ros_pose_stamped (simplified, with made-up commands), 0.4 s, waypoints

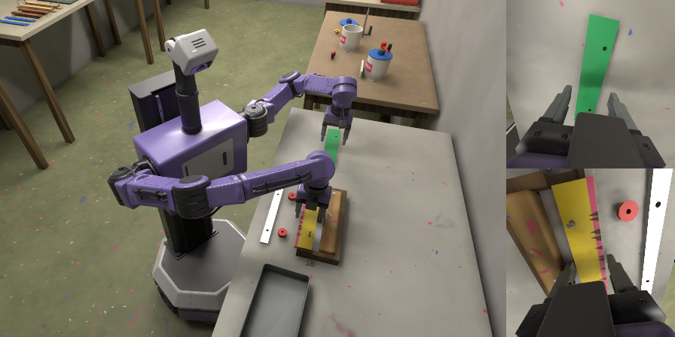R 454 136 30, 0 0 -100, -83 -55 0, 59. L 286 451 58, 0 0 -100, 84 55 0, 68. Base. Camera 822 -431 871, -53 48 -70, 66 75 1
right_pose: {position: {x: 0.4541, y: 0.1359, z: 0.0300}, orientation: {x: 0.881, y: -0.473, z: 0.001, w: 0.000}}
right_gripper: {position: 0.0590}
left_pose: {position: {x: 0.2856, y: 0.4507, z: 0.0583}, orientation: {x: 0.476, y: 0.880, z: -0.001, w: 0.001}}
left_gripper: {position: 0.0679}
base: {forward: 0.0000, left: 0.0000, turn_left: 0.000}

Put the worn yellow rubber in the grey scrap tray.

right_pose: {position: {x: 0.4543, y: 0.1363, z: 0.0315}, orientation: {x: 0.881, y: -0.473, z: 0.001, w: 0.000}}
right_gripper: {position: 0.0392}
left_pose: {position: {x: 0.2857, y: 0.4508, z: 0.0583}, orientation: {x: 0.476, y: 0.880, z: -0.001, w: 0.001}}
